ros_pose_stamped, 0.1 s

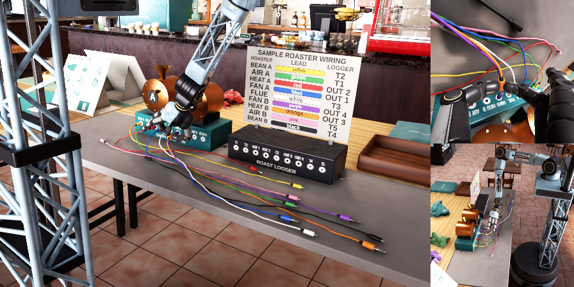R 556 177 75, 19 55 -82, -38 81 45, 6, tips 0 -17 160, 30 97 176, 0 12 161, -30 95 176. Base. Camera -430 -819 586, 73 57 -36, 62 -78 3
pose: {position: {x: 0.5562, y: 0.1766, z: 0.0747}, orientation: {x: -0.160, y: 0.939, z: 0.267, w: 0.145}}
gripper: {position: 0.0057}
thumb: {thumb_x: 0.0000, thumb_y: -0.0172, thumb_z: 0.1595}
index: {index_x: 0.0303, index_y: 0.0973, index_z: 0.1757}
middle: {middle_x: 0.0000, middle_y: 0.0118, middle_z: 0.1612}
ring: {ring_x: -0.0303, ring_y: 0.0952, ring_z: 0.1758}
base: {forward: 0.0000, left: 0.0000, turn_left: 0.000}

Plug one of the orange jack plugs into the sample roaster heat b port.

pose: {position: {x: 0.5643, y: 0.1750, z: 0.0679}, orientation: {x: -0.044, y: 0.942, z: 0.284, w: 0.171}}
gripper: {position: 0.0000}
thumb: {thumb_x: 0.0000, thumb_y: -0.0012, thumb_z: 0.1487}
index: {index_x: 0.0303, index_y: 0.0969, index_z: 0.1759}
middle: {middle_x: 0.0000, middle_y: -0.0129, middle_z: 0.1448}
ring: {ring_x: -0.0303, ring_y: 0.0949, ring_z: 0.1760}
